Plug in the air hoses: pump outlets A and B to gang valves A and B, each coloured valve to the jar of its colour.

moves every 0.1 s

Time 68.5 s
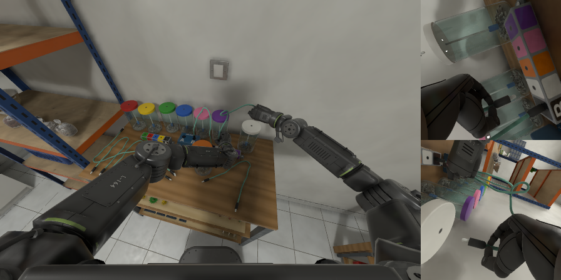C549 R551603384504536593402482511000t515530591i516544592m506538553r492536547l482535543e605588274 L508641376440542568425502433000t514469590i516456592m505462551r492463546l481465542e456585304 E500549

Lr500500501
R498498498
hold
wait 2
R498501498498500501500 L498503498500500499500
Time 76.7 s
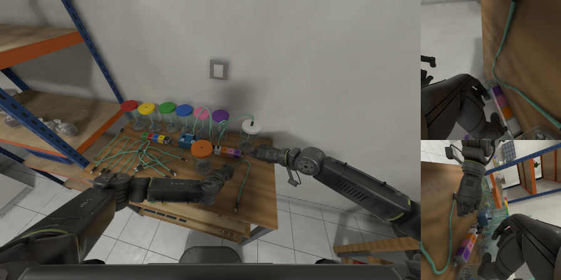C549 R548627333495586550405481524016t514520590i514559591m506537563r492534555l482533550e618584250 L511651334486556582401495487016t514480590i514441591m505463562r492466555l482467550e423603290 E500549

R487521476476499503500 L466493469493522500500
R486522478476500503500 L464492469493521500500e449466496
R486522479476500503500 L462491470493521500500
R486523480476500503500 L460491470493522500500
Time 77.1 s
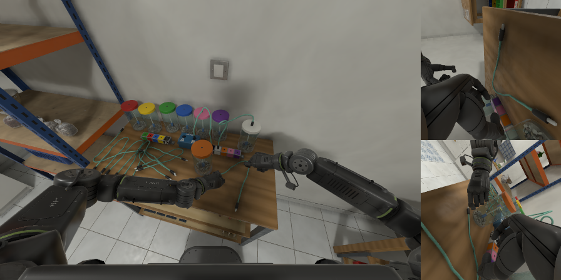C549 R543635325491597524406484529016t514520590i514559591m506537563r492534555l482533550e616588253 L501649324507562578401495513016t514480590i514441591m505463562r492466555l482467550e405593288 E500549

R485524480476500503500 L459491470493522500500
R484525480476500503500 L459491471493521499500
R484526480476501503500 L464494475494519499500
R484527479476501503500 L470496480495517499500
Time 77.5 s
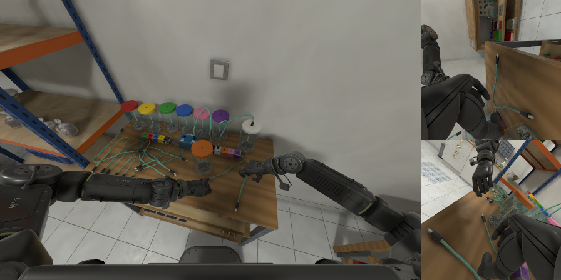C549 R538644318487599496406489533016t514520590i514559591m506537563r492534555l482533550e612594256 L488646314526567570407497537016t514480590i514441591m505463562r492466555l482467550e391580284 E500549

R484529478476501502500 L479498486496514499500
R484530477477502502500 L486500491496510499500
R486529478479502502500 L492500495497506500500
R489526481482502502500 L496500498
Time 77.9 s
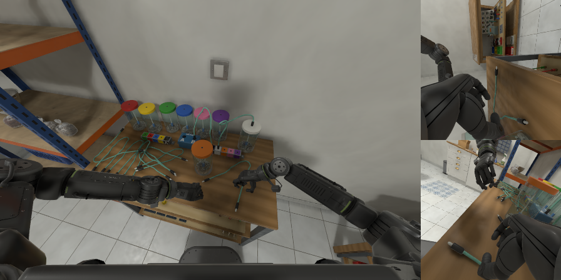C549 R533654309483594469407496537016t514520590i514559591m506537563r492534555l482533550e606600259 L483646310535570563413500550016t514480590i514441591m505463562r492466555l482467550e388573283 E500549

R493522486486502501500
R496517491490502501500
R498511495494501500500
hold
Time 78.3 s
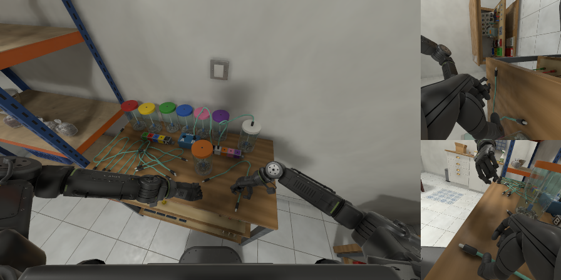C549 R531661305481588456408500539016t514520590i514559591m506537563r492534555l482533550e602603259 L482646310536570562414500550016t514480590i514441591m505463562r492466555l482467550e388572283 E500549

hold
R500500499500500500500
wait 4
R501500500 L501500499
R501501501 L502500499
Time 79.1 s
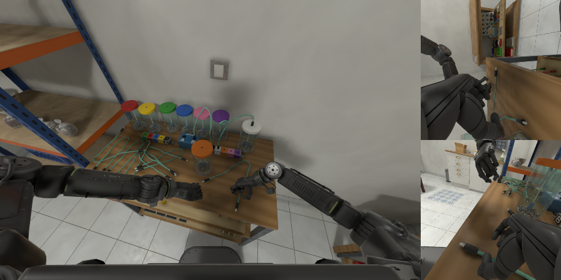C549 R531661305481588456408500539016t514520590i514559591m506537563r492534555l482533550e602604259 L483646310536570562414499550016t514480590i514441591m505463562r492466555l482467550e388572283 E500549

hold
hold
hold
R498509493t500501500i500499500 L500499499
R496519489t500504500i500496500
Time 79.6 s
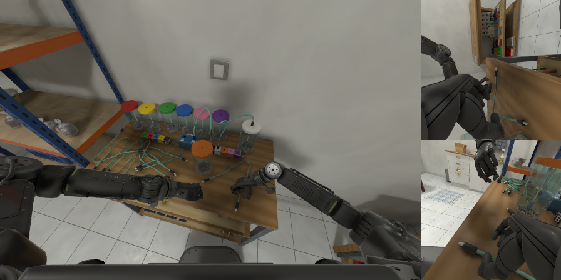C549 R531662305481588456408500539015t514520590i514559591m506537563r492534555l482533550e602604259 L483646310536570562414499550016t514480590i514441591m505463562r492466555l482467550e388572284 E500549

R496524489
R497521494t501504500i501496500
R499513497i501496500
Ri500496500
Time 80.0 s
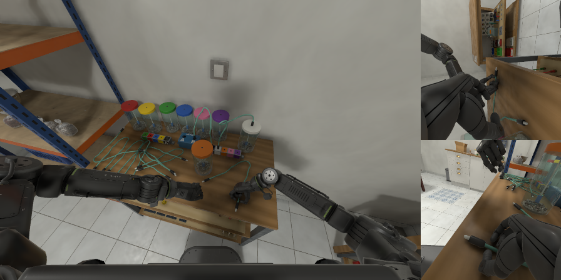C549 R530669303481587455408500539008t515524590i515554591m506537563r492534555l482533550e599607258 L483646310536570562414499550016t514480590i514441591m505463562r492466555l482467550e388572284 E500549

Rt500502500i500496500
Rt499503501i500496501
Ri500496501
Rt499503500i500495500
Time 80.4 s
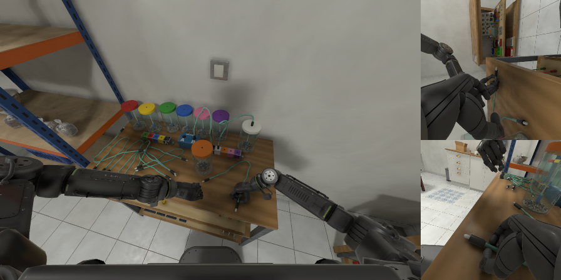C549 R530670303481588456408500539004t515527591i515549592m506537563r492534555l482533550e599607258 L483646310536570562414499550016t514480590i514441591m505463562r492466555l482467550e388572284 E500549

Rt500503500i501495500
Rt500503500i501495500
Rt499504500i500495500
Rt499504500i500495499
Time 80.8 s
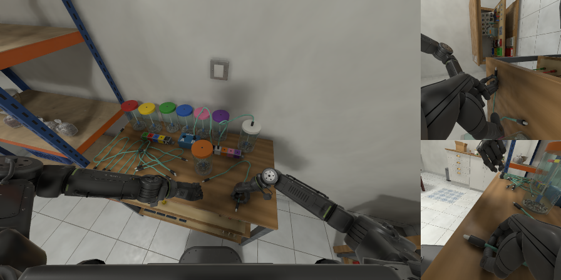C549 R530670303481588456408500539000t515528591i516544592m506537563r492534555l482533550e599607258 L483646310536570562414499550016t514480590i514441591m505463562r492466555l482467550e388572284 E500549

Rt499505500
Rt500506497i501494496m500500499
Rt502518489i504484487m500500498r500500498l500500498
Rt504526480i507477477m500500497l501500498
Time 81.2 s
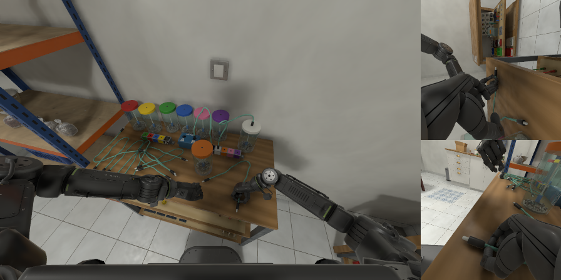C549 R530670303481588456408500539000t515529591i516544592m506537562r492534555l482533550e599607258 L483646310536570562414499550016t514480590i514441591m505463562r492466555l482467550e388572284 E500549

Rt504528477i507475474r500500498
Ri507475475m500500497r500500498l501501498
R500491499r500500498
R500476499t504527478m500500497r500500498l500500498
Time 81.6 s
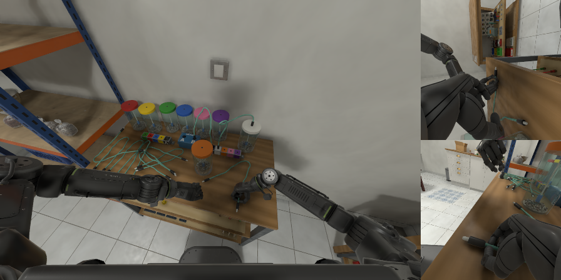C549 R530669303481588456408500539000t515531590i516545591m506537558r492534552l483534547e600607258 L483646310536570562414499550016t514480590i514441591m505463562r492466555l482467550e388572284 E500549

R500458500t504525480i507475477r500500498l500500498
R500445499t503522484i506478482m500500497r500500498
R500438499t503524482i506476479r500500498l500500498
R500435499499501501500t504526479i507474476m500500498r500500498
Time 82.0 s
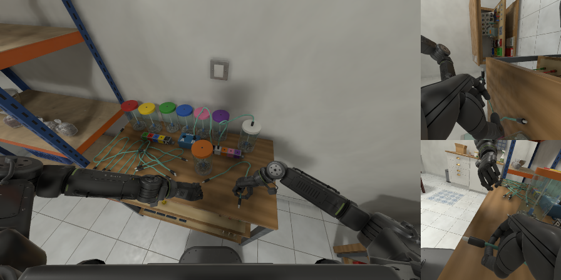C549 R530656303481588456408500539000t515531590i516545592m506537555r492534550l482534545e605601258 L483646310536570562414500550016t514480590i514441591m505463562r492466555l482467550e388572284 E500549

R500434499498501502500t504527477i507474474m500501498r500501498l500501498e517475507
R501434499498502502500t505527477
R501434499497502502500
R501434498497502503500r499501499
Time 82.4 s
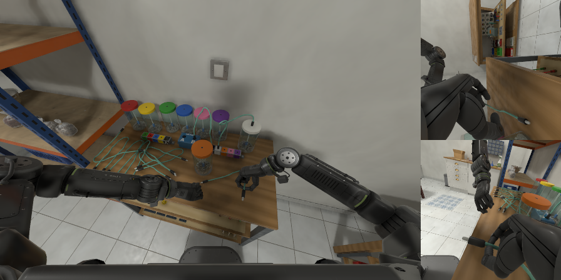C549 R530630303479587455409499541000t515531590i516545592m506538553r492535547l482535543e611592260 L483646310536570562414500550016t514480590i514441591m505463562r492466555l482467550e388572284 E500549

R500434498496503504500l500501500
R500434499496503504500
R500434499496504504500
R501434499495504505500e508475509
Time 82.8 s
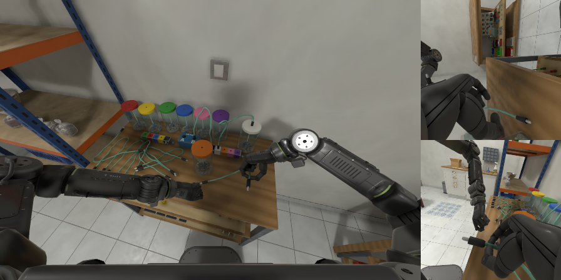C549 R530611303475584453410498544000t515531590i516545592m506538553r491536547l482535543e614585263 L483646310536570562414499550016t514480590i514441591m505463562r492466555l482467550e388572284 E500549

R501434499494505506500e508472509
R500434499493505507500e507474509
R499434499492505507500e503479511
R498435500490505508500e502477512
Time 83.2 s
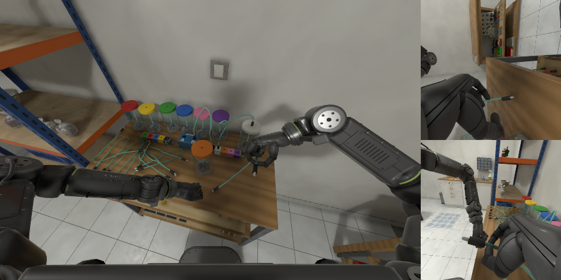C549 R530586303465579449414495550000t515531590i516545592m506538553r491536547l482535543e616576266 L483646310536570562414499550016t514480590i514441591m505463562r492466555l482467550e388572284 E500549

R495436503488504508500e497479519 L506495498
R491437507485502507500e491480527 L517489497
R487443512484499506500e484480535 L532480496500501501500
R484453517485497504500e480479538 L545472496
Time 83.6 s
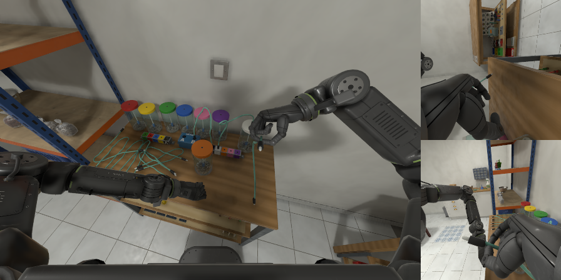C549 R527564305458567439416496554000t515531590i516545592m506538553r491536547l482535543e614569274 L488643309535570562414499550016t514480590i514441591m505463562r492466555l482467550e391571287 E500549

R484466517488497502500e481481533 L554467495
R486478515492498501500e484484525 L557464493
R490487509e490488515 L554465492
Rt504526479i507475476 L548468492500500499500
